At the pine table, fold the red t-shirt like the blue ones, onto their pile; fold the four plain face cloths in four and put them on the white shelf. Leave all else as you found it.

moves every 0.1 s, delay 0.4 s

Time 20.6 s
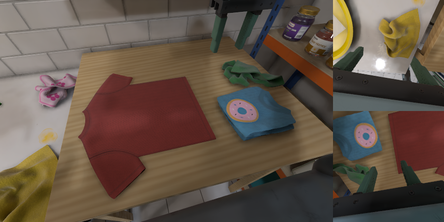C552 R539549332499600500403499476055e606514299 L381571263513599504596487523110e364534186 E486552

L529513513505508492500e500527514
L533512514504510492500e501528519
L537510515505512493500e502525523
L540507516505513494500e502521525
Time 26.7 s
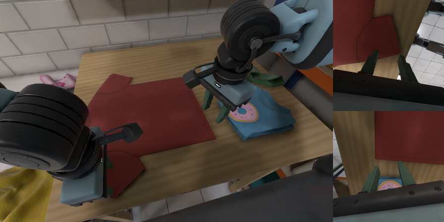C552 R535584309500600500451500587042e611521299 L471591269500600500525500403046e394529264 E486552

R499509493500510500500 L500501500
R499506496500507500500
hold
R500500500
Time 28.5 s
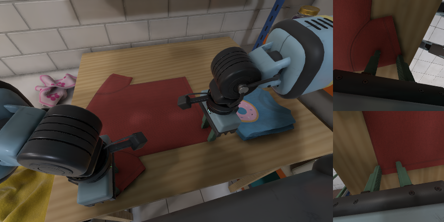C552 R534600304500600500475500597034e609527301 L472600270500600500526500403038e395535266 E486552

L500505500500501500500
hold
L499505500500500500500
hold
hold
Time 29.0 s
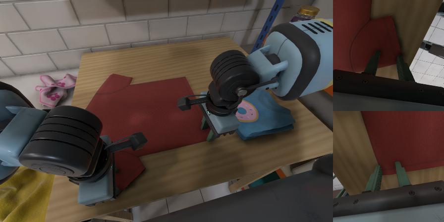C552 R534601304500600501475499597032e609527302 L472600270500600500526500403038e395536266 E486552

R500502501499500500493 L499504502500500501490
R500502502499500500490 L499503503500500501490
R500503503 L499503504500500500490
R500503503500500500492 L498503505500500500490
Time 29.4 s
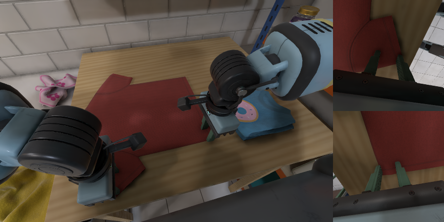C552 R534601304500600501475499597032e609527302 L472600270501600500525500403038e395536266 E486552

R500503504 L498503505
R500502503499500500496 L498503504500500501492
R499503504 L498503505
R499503504500500499497 L499503504500500500497
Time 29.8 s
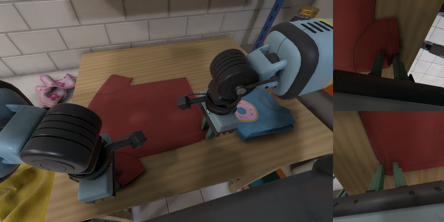C552 R534601305500600501475499597015e609528302 L471600271501600500525500403019e395536266 E486552

R499503504 L498503505
R500503503500500500503 L498503504
R500503502499500500495 L499503503500499500495
hold
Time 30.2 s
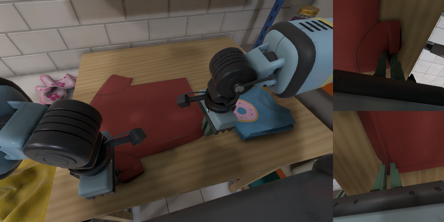C552 R534601306500600500475500597010e609528302 L471600273500600500525500403010e395536265 E486552

L499503502
R500503501500500500500
hold
hold
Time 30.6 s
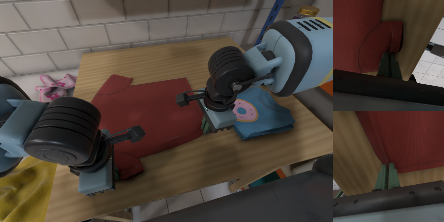C552 R533601307500600500475500597004e608528302 L471600274501600500526499403003e394536265 E486552

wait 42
R500499501 L499494504
R500495502499500500500 L498486507
R500493503498500500500 L498483509499500500500
R500493503497500499500e501499500 L498483510497500500500e500488498
R499494503496500499500e496495501 L497483512496500500500
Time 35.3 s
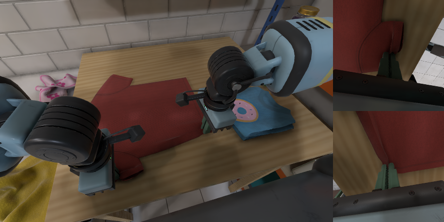C552 R533601308500600500475500597004e608528302 L471600274501600500526499403003e394536265 E486552

R499495504495500499500e494497502 L497484514496500499500
R499495505494500498500e494499503 L496486516496500499500
R499497505494500498500e494499503 L496488517496500499500
R499496506494500498500e494498503 L496489519495500499500
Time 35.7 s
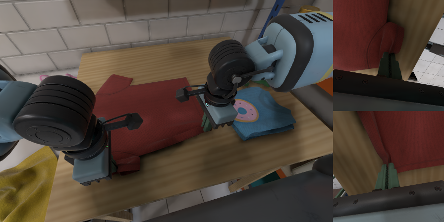C552 R533598308500600498475502597004e608527302 L470593277501600497526497403003e394532264 E486552

R499496506493500498500 L496490520494500498500
R498497506492500498500 L495492521494500498500
R498497506492500498500 L495493522494500499500
R499497507492500498500 L495495522494500499500
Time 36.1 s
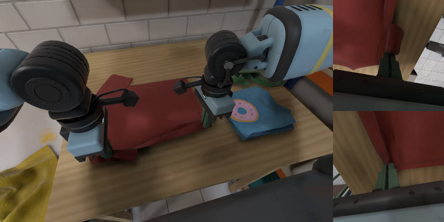C552 R533596310503599489475511596004e606526303 L468587284502600491525491404003e394530264 E486552

R499498507492500498500 L495497523494500499500
R499499507492500497500 L495499523493500498500
R498499506492500497500 L494500523493500498500
R498499506492500498500 L494503522494500499500
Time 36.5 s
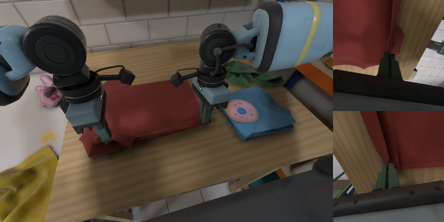C552 R532595313506597478475522594004e602527305 L466583293505598482525481405003e396530266 E486552

R498500507492500498500 L495504522494500499500
R499501507492500498500 L496506521494500499500
R499501505493500498500 L496507520494500499500
R499502505494500498500 L495509519495500499500
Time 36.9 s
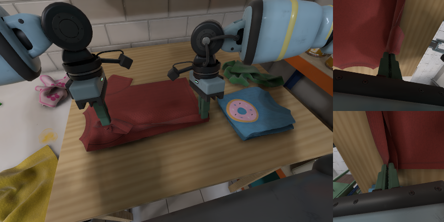C552 R532594316509594467476535591004e597528307 L464582303508596471524470408003e401533269 E486552

R499502505494500498500 L495510518496500499500e515505507
R499503505494500499500 L496512516496500499500
R499503505495500499500 L497513514496500499500
R499504504496500499500 L497515512496500500500
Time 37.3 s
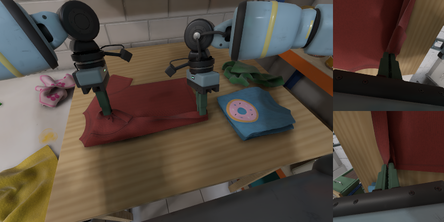C552 R531594319511589456477545586004e593531309 L462585312510592462523461411003e408536274 E486552

R499504503497500499500 L497515511497500500500
R500504502497500499500 L498515509
R500504502 L499515507
L499509504500500500500
